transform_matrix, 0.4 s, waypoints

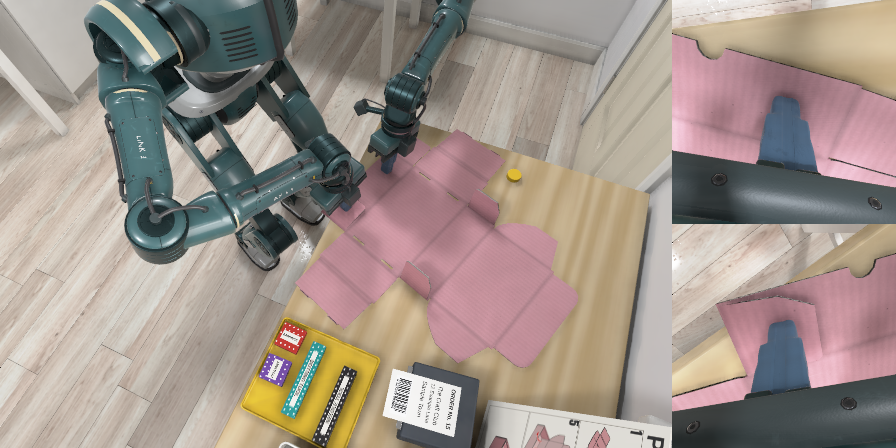R 381 -70 21, 1 16 -99, 3 99 16, 0. L 385 67 15, 0 -15 -99, 3 99 -15, 0. Base. Camera 723 -426 865, -34 32 -88, 74 67 -4
right matrix: -0.999 0.030 0.014 0.381 0.032 0.987 0.161 -0.070 -0.009 0.161 -0.987 0.021; gripper: 0.000
left matrix: -0.999 0.032 -0.005 0.385 0.033 0.988 -0.149 0.067 0.000 -0.150 -0.989 0.015; gripper: 0.000
base: 0.000 0.000 0.000

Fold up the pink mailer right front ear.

right matrix: -0.999 0.030 0.013 0.382 0.032 0.987 0.160 -0.071 -0.008 0.160 -0.987 0.012
left matrix: -0.999 0.032 -0.014 0.384 0.034 0.994 -0.103 0.095 0.011 -0.104 -0.995 0.032
